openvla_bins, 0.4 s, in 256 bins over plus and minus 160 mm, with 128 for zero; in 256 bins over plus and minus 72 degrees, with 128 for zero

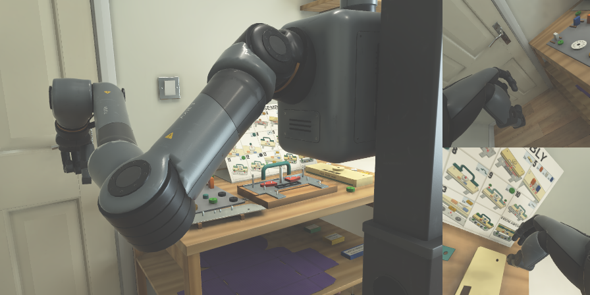R 391 -16 1363, 4 98 18, -25 -16 95, 32, tips 17 23 123, 26 71 124, 6 71 125, -13 40 67. L -311 78 783, 5 98 19, 48 15 -87, 19, tips 17 -22 107, 26 -71 109, 6 -44 75, -13 -41 67. Base. Camera 356, -4 -98 -18

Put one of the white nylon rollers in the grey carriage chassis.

168 143 174 128 128 128 86 128 128 128 128 128 128 128 128 128 128 128 128 128 128 128 128 128 128 50 128 128 128 128 128 128 128 128 128 128 128 128 128 128 128
